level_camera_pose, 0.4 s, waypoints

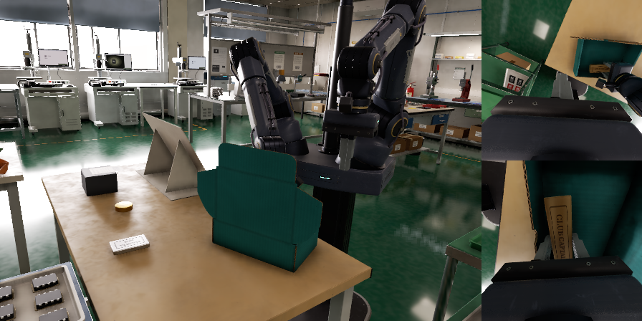R 88 446 904, 0 100 1, -41 0 -91, 39. L 247 215 748, -1 100 0, -84 -1 54, 0. Base. Camera 1290, 1 28 96, 100 -4 0
R522612476500600501459500409039 L562554437499600500416499554000 B500500500

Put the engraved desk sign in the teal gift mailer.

R522618476500600500459500409054
